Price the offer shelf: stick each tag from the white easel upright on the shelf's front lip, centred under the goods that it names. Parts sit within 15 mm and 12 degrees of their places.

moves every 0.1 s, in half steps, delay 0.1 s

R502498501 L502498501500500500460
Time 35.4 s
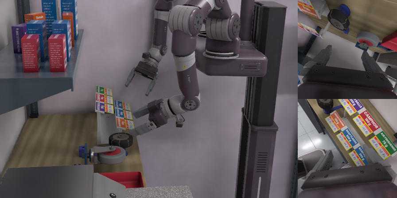C519 R488639699456573448411470533094e526528726 L487636592416549523492530405094e529540568

R504500499 L498488508504498501460
R509502496501502498500 L490472520510496501460
R512504493501502496500 L480452534518496503483
R517504490502502494500 L471432546526494505500
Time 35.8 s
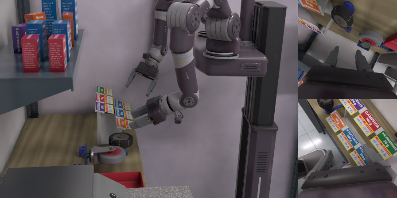C519 R489639698457574449410471533094e526528725 L484630596415547524494537407044e526536571

R523506485502504492500 L465422555532492504500
R527510483504506493500 L462416558534490505500
R530510479505506491500 L461414560536490506500
R535510476505506489500 L462412558536490506500
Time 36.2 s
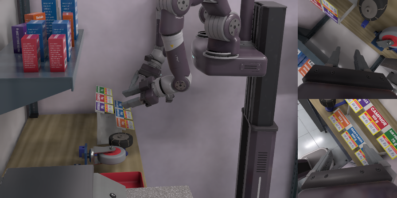C519 R494641694460578453410475536094e528528720 L476613608412538529499559419044e519523584

R536512474505506489500 L462412558533490507500
R536512474503506488500 L462412558533490507500
R535510476503506488500 L462414558535492507500
R529508479505504491500 L462412558535492507500
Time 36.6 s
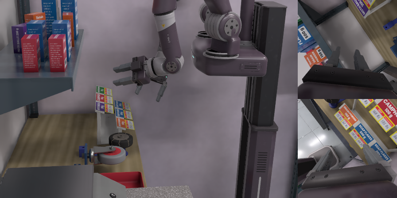C519 R501644689464583457410482539094e529527715 L468596619409529530502575434044e516513597

R524508482502504492500 L462412556536490506500
R523506485502504494500 L462412556534490505500
R517504490501502496500 L462414556533490507500
R512502493501500496500 L464414557533490507500
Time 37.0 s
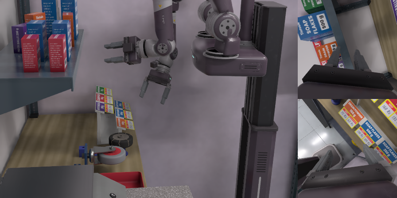C519 R506646685467586460410486542094e530527709 L458575633405516528503591460044e520498616

R509502496501500498500 L464414557534490505500
R505500497 L465414555534492505500
L465416553534492505500
L466420549532490504500
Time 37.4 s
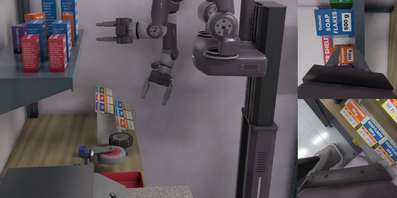C519 R507646684468586460410486542094e530527708 L450557645403506524502599485044e529489626

Re452498493 L473434540526492505500e521486516
R502498501e454498494 L481452530518496503500e517486515
Re486500498 L490474516510498501500e509492506
L498488506
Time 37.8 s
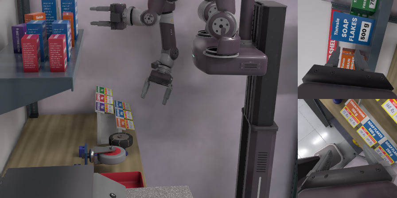C519 R507646684468586460410486542094e524527707 L445546652402501521501600500044e533486630

hold
hold
hold
hold
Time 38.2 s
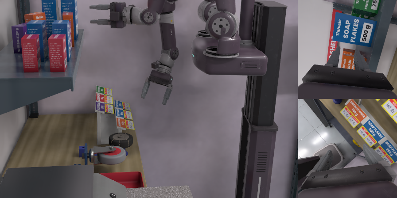C519 R507646684468586460410486542094e524527707 L445546652402500521500600500044e533486630

Re500502500 L502500499e500502500
R502504501e500506500 L502504499e500506500
R502510501e500512500 L504510499e500512500
R502518501e501520498 L504518501e500520500
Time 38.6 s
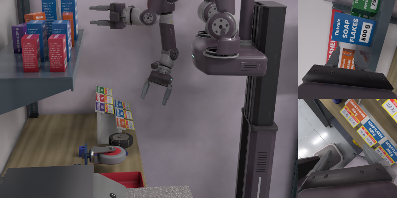C519 R507647684468586460410486542094e524528707 L445547652402500521500600500044e533486630

R502526501e498528499 L502526501e498528501
R502534501e499536498 L502532499e493532502
R502534501e498536499 L502532499e493532502
R502530499e498532499 L502530501e496532501
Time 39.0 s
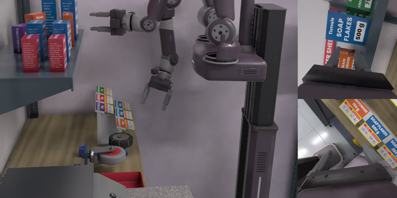C519 R507654685468586460410486542094e524534707 L445554652402500521500600500044e532492630

R501526498e501528498 L504528501e500530500
R502526501e500526500 L504526499e502528501
R504526501e500528500 L504526499e500528500
R502526501e500526500 L502524501e500528500
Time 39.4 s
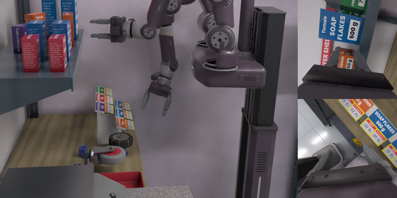C519 R507660685468586460410486542094e524541707 L445560652402500521500600500044e532498630

R500528500e501528498 L502526501e500530500
R502530499e501530498 L502530499e498532501
R502528499e501528498 L502528499e498530499
R502526501e500526500 L502526501e499528502
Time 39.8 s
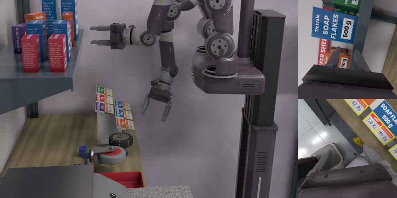C519 R507667684468586460410486542094e524547707 L445567652402500521500600500044e532505630

R502526501e500526500 L504526501e500528500
R502526501e501528498 L504526499e500528500
R502524501e500524500 L502522499e502526499
R502524501e500526500 L502524501e502528501
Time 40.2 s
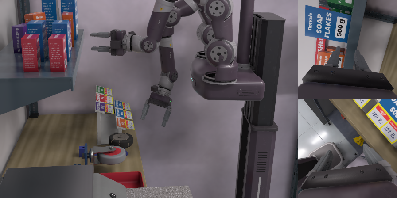C519 R507673685468586460410486542094e524553707 L445573652402500521500600500044e532511630

R502526499e500528500 L502526501e500530500
R502528499e501528498 L502528499e500530500
R502528501e500530500 L502526499e500530500
R502528501e500530500 L504528501e499530502
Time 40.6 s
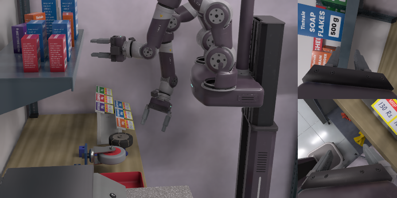C519 R507679684468586460410486542094e524560707 L445579652402500521500600500044e532517630

R500528500e500530500 L504528501e498530501
R502526501e500526500 L502526499e500528500
R502526501e502528499 L502524499e500528500
R501524498e502526499 L502522501e502526501
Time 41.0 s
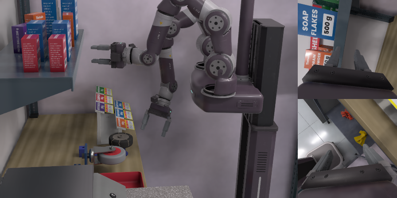C519 R507687685468586460410486542094e524568707 L445586652402500521500600500044e532525630

R502524499e501526498 L502524501e500528500
R502526501e498528499 L502528499e498530501
R502526501e498526499 L502526499e500528500
R500526500e500526500 L502524501e502528501
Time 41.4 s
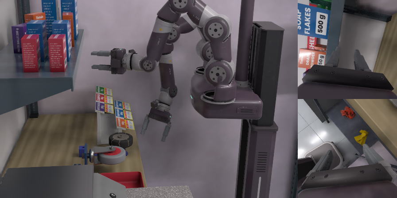C519 R507693684468586460410486542094e524573707 L445593652402500521500600500044e532531630

R502526501e502528499 L504524501e500528500
R502526501e501528498 L504526499e498528501
R502524501e498524499 L502524499e500526500
R502524501e501526498 L502524501e500528500
